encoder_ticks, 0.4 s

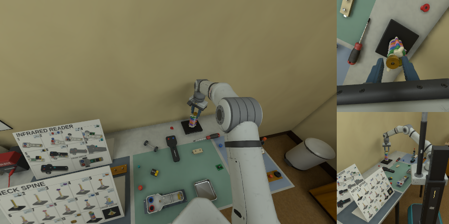R joints -51 54 63 -1 62 44, 494 540 177, 1 0 -100, -13 99 -1, 37. Torso joints 559. Base. Head 50 46. Camera -25 212 796, 45 53 -72, 77 -64 0
1464,2664,2768,2042,2759,2547,37,559,0,0,2048,2617,2573

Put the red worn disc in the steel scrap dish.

1481,2629,2783,2120,2759,2538,37,559,0,0,2048,2617,2572
